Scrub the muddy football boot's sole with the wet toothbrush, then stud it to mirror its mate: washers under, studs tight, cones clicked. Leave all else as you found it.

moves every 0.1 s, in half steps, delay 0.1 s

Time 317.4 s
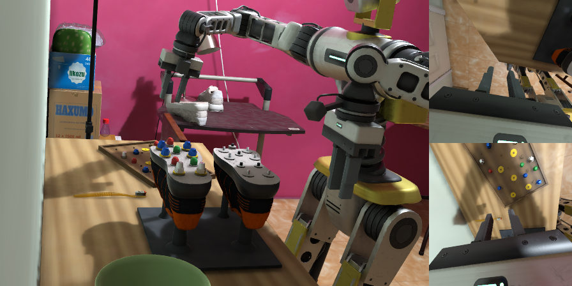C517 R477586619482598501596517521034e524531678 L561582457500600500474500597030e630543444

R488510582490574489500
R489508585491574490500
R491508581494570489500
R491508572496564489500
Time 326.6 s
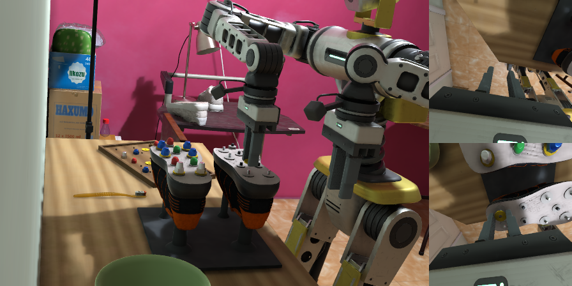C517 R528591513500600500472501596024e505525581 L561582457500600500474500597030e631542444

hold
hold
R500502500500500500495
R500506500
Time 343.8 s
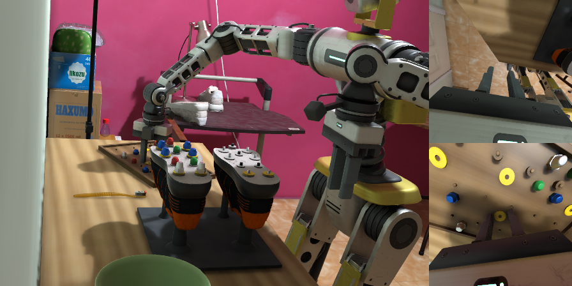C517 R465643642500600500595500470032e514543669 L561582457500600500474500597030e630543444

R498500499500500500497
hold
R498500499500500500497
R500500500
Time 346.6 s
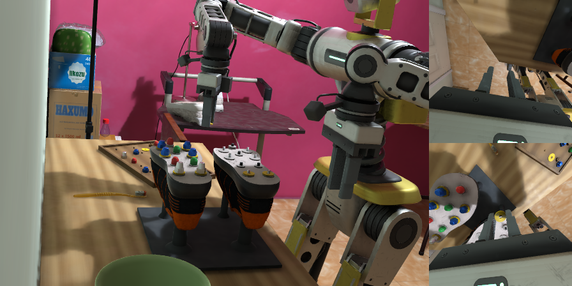C517 R506586562500600501520500598023e498520636 L561582457500600500474500597030e630543444

R552492400498448499500
R546506409498452499500
R534524432498462499500
R519540462498476499500
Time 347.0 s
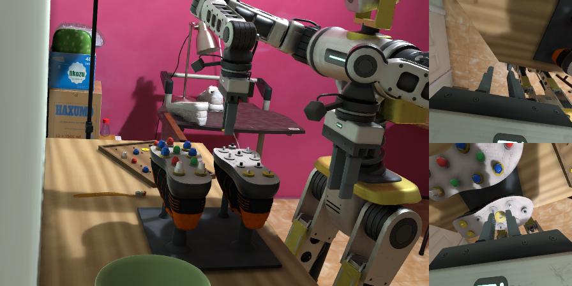C517 R517585542500600501481499598023e497518612 L561582457500600500474500597030e630543444

R508546486500488500500
R502536496500494500500
R500522500
hold
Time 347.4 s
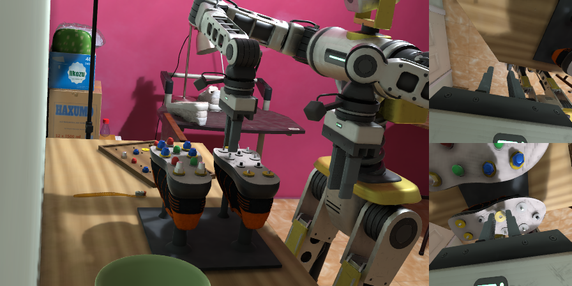C517 R519593538500600501472499596023e497523605 L561582457500600500474500597030e630543444

hold
hold
R498500499499502502504
R499502497
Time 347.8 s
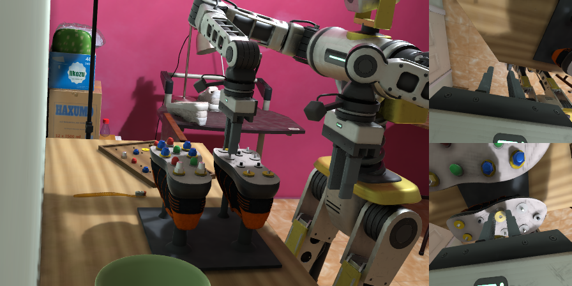C517 R519594539500600500473500596023e496523605 L561582457500600500474500597030e630543444

R501504498
R500508500
R500510500498500499500
R500512500
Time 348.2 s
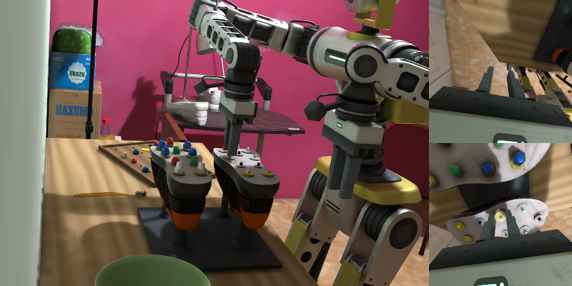C517 R519595538499600500473500596022e496524605 L561582457500600500474500597030e630543444

R500512500
R500512500
R500508500
hold
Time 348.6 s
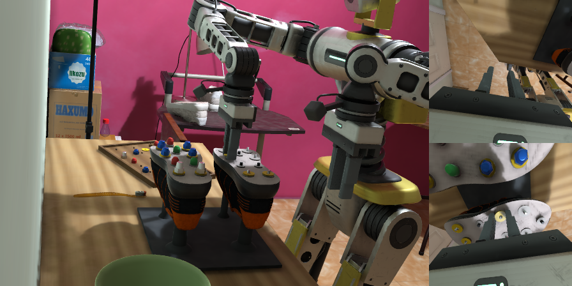C517 R519597538500600499473501596022e496525605 L561582457500600500474500597030e630543444

hold
R500500500
hold
hold
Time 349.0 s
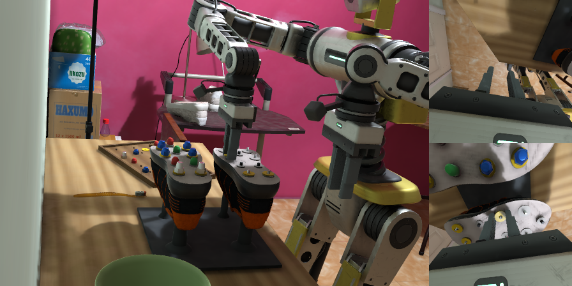C517 R519597538500600499473501596022e496525605 L561582457500600500474500597030e630543444

hold
R500500500500500500510
hold
hold
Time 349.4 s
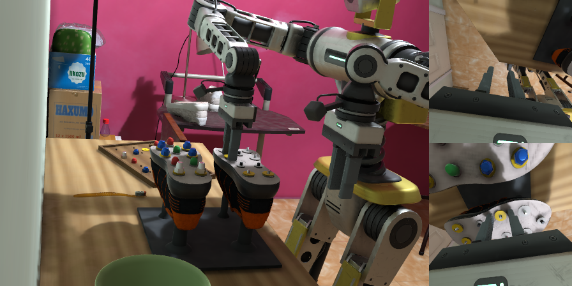C517 R519597538500600499473501596032e496525605 L561582457500600500474500597030e630543444

hold
R500490500
R499466502
R495446517500508500500
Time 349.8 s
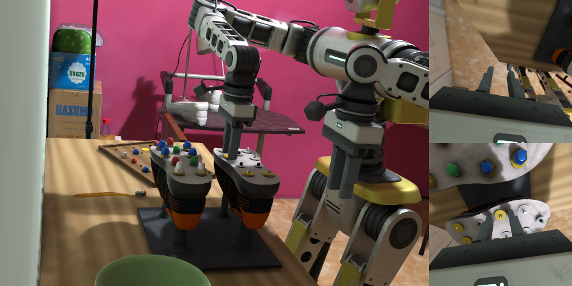C517 R519596538500600500473500596032e496525605 L561582457500600500474500597030e630543444

R481444553500524500500
R468458589500538500500
R462482608501542498500
R460506613501542498500e514502619
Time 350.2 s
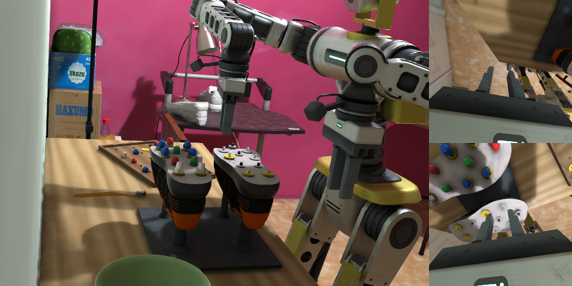C517 R514585552499600499493501600032e496519618 L561582457500600500474500597030e630543444

R460526613502542501500
R462538612502542501500
R463544610501542498500
R462548608501542498500
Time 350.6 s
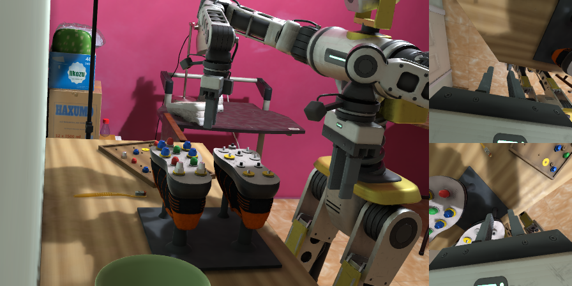C517 R505591577500600499525501597032e501523645 L561582457500600500474500597030e630543444

R462550608502542501500
R462550608502542501500
R465550607500542500500
R463548606500542500500
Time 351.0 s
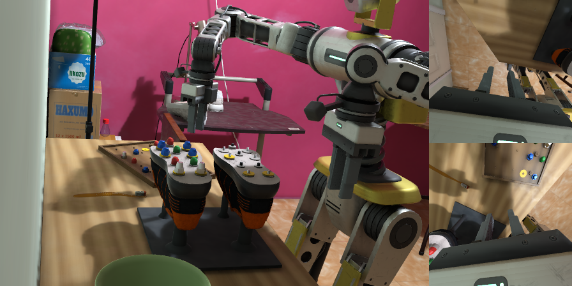C517 R497602601500600499555500584032e513532667 L561582457500600500474500597030e631542444

R463548606502542501500
R462550608503542499500
R462548608502542501500
R462548608502542501500
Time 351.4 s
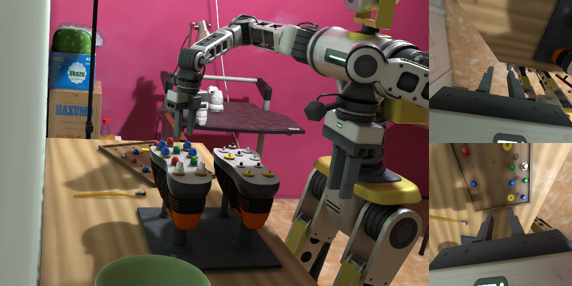C517 R488613624501600500579500562032e527537680 L561582457500600500474500597030e630543444

R463548606500542500500
R464548602500542500500
R468546593502538501500
R474546576502530501500
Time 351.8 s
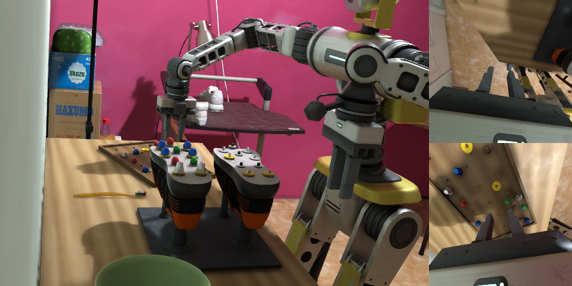C517 R480624647501600500594499534032e534539684 L561582457500600500474500597030e630543444

R482550547500522500500
R490548522499514502500
R497538507
R500524500502502501500
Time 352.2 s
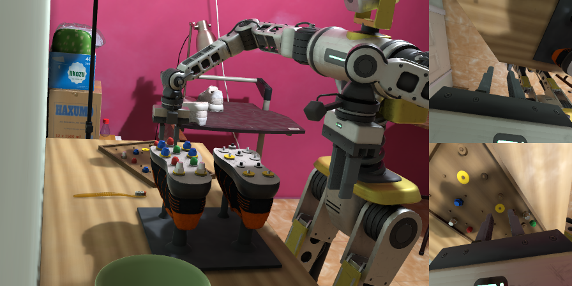C517 R477634657500600499598500519032e532540683 L561582457500600500474500597030e630543444

R501510498
hold
hold
hold
